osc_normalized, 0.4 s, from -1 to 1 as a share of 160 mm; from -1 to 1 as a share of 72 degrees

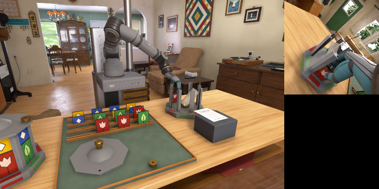R 412 265 90, 7 -1 -100, 98 20 6, 15, tips 13 25 104, 18 53 105, 3 53 105. Base. Camera 1179 -257 381, -88 36 -32, 39 92 -2

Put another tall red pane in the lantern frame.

[0.001, 0.003, 0.091, 0.000, 0.000, 0.000, 0.56, 0.000, 0.000, 0.000, 0.000, 0.000, 0.000, 0.000, 0.000, 0.000, 0.000, 0.000, 0.000]
